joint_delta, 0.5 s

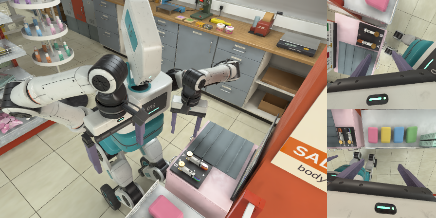R joints -9 143 46 82 -36 115 -148, 336 -285 307, 0 0 -100, 0 -100 0, 128. L joints 120 17 -77 99 -57 105 -145, 327 24 159, 0 0 -100, -82 -57 0, 80. Torso joints 215. Base. Camera 645 -452 785, -51 54 -67, 69 72 6

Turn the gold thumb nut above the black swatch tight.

done
